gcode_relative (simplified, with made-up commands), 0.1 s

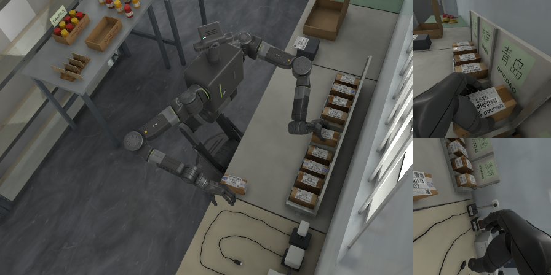R 372 -482 193, 48 -31 -82, 74 64 20, 69, tips 15 5 124, 21 89 125, 4 89 125, -12 90 121, -27 91 109. L 574 141 134, 60 12 -79, 20 -98 0, 52, tips 15 -11 125, 21 -78 125, 4 -77 125, -13 -77 122, -27 -84 109. Base. Camera 862 -909 1888, -39 34 -86, 79 60 -12

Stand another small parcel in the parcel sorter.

T1 G91 G1 X0.0 Y0.0 Z0.0 A0.0 B0.0 C0.0 S69.4
T2 G91 G1 X1.5 Y1.0 Z-4.5 A0.0 B0.0 C-0.7 S37.4
